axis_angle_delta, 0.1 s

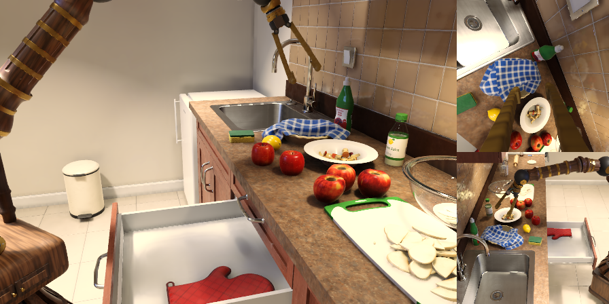R 682 938 553, 45 19 -87, 80 34 49, 74. Camera 1121 -353 732, -48 81 -35, 86 51 0

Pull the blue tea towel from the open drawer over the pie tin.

position: -1.9 -0.8 1.5; rotation: -0.51 0.86 0.00 1.5; gripper: 9.0
